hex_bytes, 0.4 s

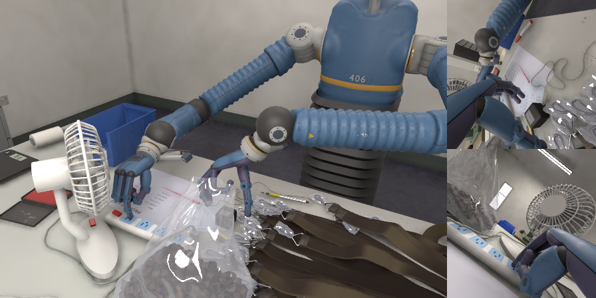R -217 515 652, -10 83 -55, -40 -55 -74, 0, tips 22 47 90, 15 42 142, 6 35 80, -9 31 71. L 19 497 665, -9 95 -29, 89 -6 -46, 90, tips 15 12 143, 24 -95 142, 6 -91 142, -9 -31 70. Camera 1300, 1 46 89, 100 -2 0

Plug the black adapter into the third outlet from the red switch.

7FF800800800800800FFF80080080080080080080080080080080080081F7F587680080080054F8007C87EE7FF8508007FF854800800800800
